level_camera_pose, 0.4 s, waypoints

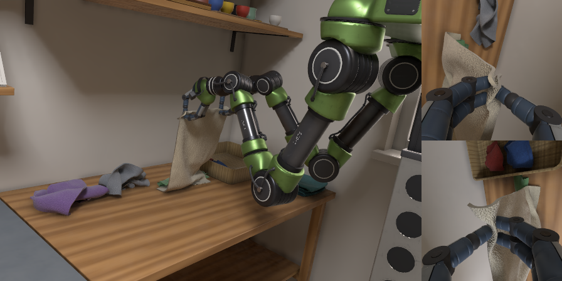R 75 222 1458, -45 79 41, 55 61 -57, 1, tips 0 -8 142, 12 10 145, -12 10 145. L -52 232 1318, -45 79 41, -68 -60 42, 1, tips 0 10 143, 12 -8 144, -12 -9 145. Base. Camera 533, 3 23 97, 99 -13 0
R519555615455579541555561443001t500500500i500500500m500500500 L487558579455579541432440542001t500500500i500500500m500500500 B500500500

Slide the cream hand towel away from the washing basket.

R526564607455580541555560443000t500513493i500488495m500489495 L494567572455580541432440543000t500484492i500509495m500511495
